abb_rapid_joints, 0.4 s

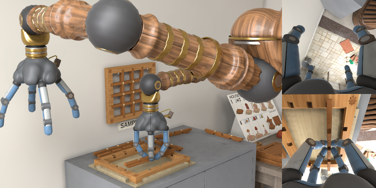R joints 20 81 -94 105 81 -88 -41, 587 57 55, 0 0 -100, -60 80 0, 19, tips 0 -19 179, 20 1 178, 1 19 178, -19 -1 178. L joints 79 109 -87 99 109 -85 86, 627 535 305, 7 -2 -100, -42 -91 -1, 195, tips 0 110 179, 110 0 179, 0 -110 179, -110 0 179. Torso joints 353. Base. Camera -326 1216 600, 62 -75 -20, -77 -63 -2
T_ROB_R: MoveAbsJ [20.1,81.4,-94.3,105.1,80.5,-87.9,-41.1], vmax, fine, tool0;
T_ROB_R: g_MoveTo 18.9;
T_ROB_R: Set_thumb [0.0,-19.2,178.7];
T_ROB_R: Set_index [19.6,0.9,178.5];
T_ROB_R: Set_middle [1.0,19.4,177.9];
T_ROB_R: Set_ring [-19.1,-0.5,178.3];
T_ROB_L: MoveAbsJ [79.0,109.2,-87.1,99.2,109.0,-85.4,86.0], vmax, fine, tool0;
T_ROB_L: g_MoveTo 195.4;
T_ROB_L: Set_thumb [0.0,109.7,178.8];
T_ROB_L: Set_index [109.8,0.0,178.8];
T_ROB_L: Set_middle [0.0,-109.8,178.8];
T_ROB_L: Set_ring [-109.8,0.0,178.8];
Set_torso [352.8];
Set_base [0.0,0.0,0.0];

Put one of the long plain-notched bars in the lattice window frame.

T_ROB_R: MoveAbsJ [18.5,81.8,-95.1,103.8,80.4,-89.1,-41.4], vmax, fine, tool0;
T_ROB_R: g_MoveTo 3.9;
T_ROB_R: Set_thumb [0.0,-14.5,176.5];
T_ROB_R: Set_index [13.6,-3.8,175.5];
T_ROB_R: Set_middle [-2.7,14.1,175.2];
T_ROB_R: Set_ring [-13.1,3.3,175.2];
